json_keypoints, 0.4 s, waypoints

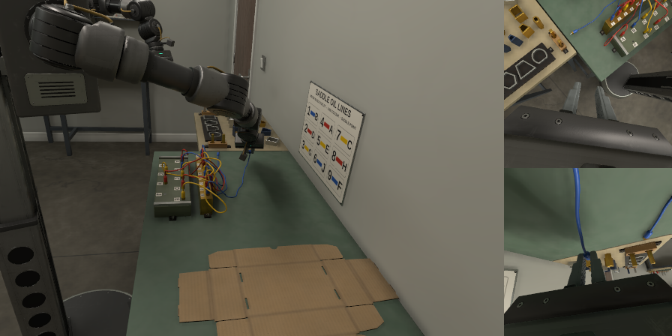R 700 8 962, 42 56 -71, -84 54 -7, 10. L 448 325 1184, 14 -38 -91, -94 -34 0, 28. Base. Camera 32 -1042 1496, 49 75 -44, 86 -51 9
{"right": {"points": [649.5, -59.8, 1047.6, 713.0, -0.6, 963.4, 687.5, 15.9, 961.3]}, "left": {"points": [431.4, 370.7, 1293.6, 425.5, 316.8, 1183.9, 470.5, 333.0, 1184.0]}, "base": [0.0, 0.0, 0.000]}

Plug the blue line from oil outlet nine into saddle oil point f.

{"right": {"points": [597.3, -74.7, 1079.4, 649.3, -4.1, 996.8, 631.0, -2.9, 988.8]}, "left": {"points": [431.1, 370.4, 1294.0, 424.7, 316.3, 1184.4, 469.8, 332.0, 1184.4]}, "base": [0.0, 0.0, 0.001]}
